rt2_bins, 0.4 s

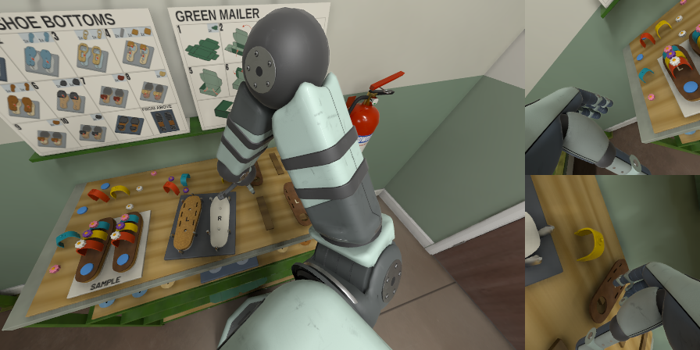R 446 -275 953, -9 -27 -96, 94 -34 1, 55, tips 12 -7 104, 12 85 105, 6 36 62, -8 34 55. L 449 358 1106, 0 0 -100, -100 0 0, 81, tips 13 10 103, 18 -89 104, 3 -89 105, -11 -90 102. Base. Head -41 49. Camera 113 -50 1454, 49 -43 -76, -66 -75 0

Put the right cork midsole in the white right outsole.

0 92 48 129 135 124 42 83 128 128 128 128 128 128 128 128 128 128 128 128 128 128 128 128 128 128 0 128 128 128 128 128 128 128 128 128 128 128 128 128 128 128 128 128
